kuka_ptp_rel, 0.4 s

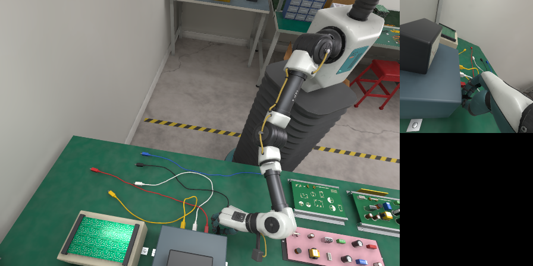R joints 24 34 52 -12 -101 129, 329 -649 71, -2 -26 -97, -82 -54 16, 8, tips 13 38 123, 24 59 126, 4 64 127, -10 43 56, -22 42 51. Torso joints 373. Base. Camera 441 -851 870, -53 32 -78, 43 90 8

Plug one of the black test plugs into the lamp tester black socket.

PTP_REL {A1 -0.32, A2 -0.16, A3 0.28, A4 -0.60, A5 -0.27, A6 0.08}
GRIP(0.0)
SET_thumb({thumb_x -0.6, thumb_y -1.1, thumb_z 1.2})
